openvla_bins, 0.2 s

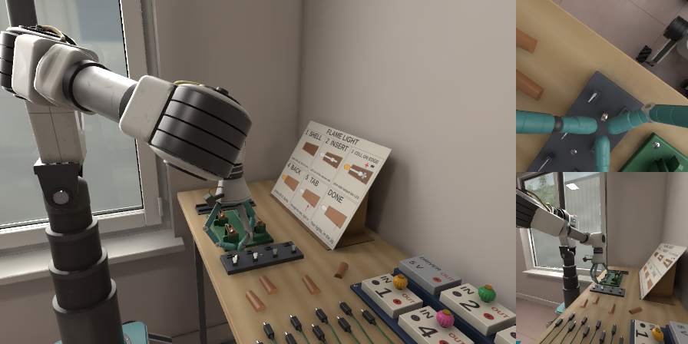R -46 210 844, 8 98 20, -44 -15 89, 11, tips 0 -12 168, 10 6 168, -10 6 168. Base. Camera 492, 0 -95 -33

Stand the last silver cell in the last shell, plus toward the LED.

128 135 131 128 126 127 16 128 128 128 128 128 128 128 128 128 128 128 128
